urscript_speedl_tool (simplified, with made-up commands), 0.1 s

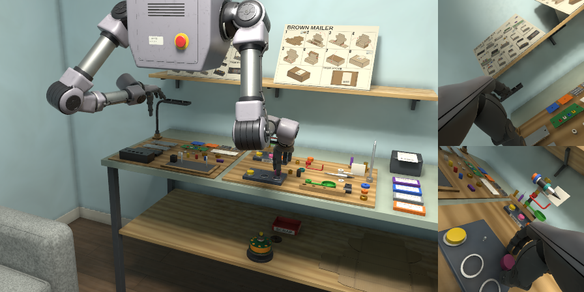R 249 548 1427, 0 100 0, 5 0 100, 41, tips 15 19 125, 23 75 125, 5 75 125, -11 40 66, -27 38 60. L -275 347 1684, 19 86 46, -34 50 -80, 96, tips 15 12 123, 26 -105 124, 5 -106 125, -16 -106 122, -40 -102 103. Base. Camera 1377, 1 30 95, 100 -2 0

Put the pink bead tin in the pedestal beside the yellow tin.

right: speedl(in_tool([0.000, 0.000, 0.000, 0.00, 0.00, 0.00]), a=5)
right: rq_move(170)
right: set_thumb([0.000, 0.030, 0.000])
right: set_index([-0.010, -0.030, 0.000])
right: set_middle([0.000, -0.045, 0.000])
right: set_ring([0.000, 0.000, 0.000])
right: set_little([0.000, 0.000, 0.000])
left: speedl(in_tool([0.000, 0.000, 0.000, 0.00, 0.00, 0.00]), a=5)
left: rq_move(0)
left: set_thumb([0.000, 0.000, 0.000])
left: set_index([0.000, 0.000, 0.000])
left: set_middle([0.000, 0.000, 0.000])
left: set_ring([0.000, 0.000, 0.000])
left: set_little([0.000, 0.000, 0.000])
set_base([0.000, 0.000, 0.00])
